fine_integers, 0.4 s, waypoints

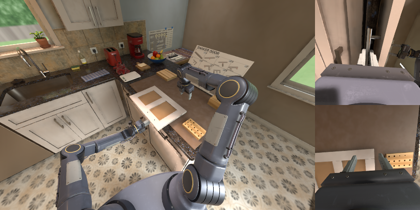R 550 -423 1098, 9 -27 -96, -95 -31 0, 66. L 563 -147 894, 29 -96 1, 0 1 100, 11. Base. Head -19 45. Camera 52 -28 1597, 67 -23 -71, -33 -94 0
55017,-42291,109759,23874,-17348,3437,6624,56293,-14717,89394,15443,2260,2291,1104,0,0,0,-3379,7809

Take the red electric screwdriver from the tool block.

51976,-56299,115217,22975,-16676,5063,6624,56296,-14753,89525,15397,2246,2294,0,2,-2,0,-3349,7810
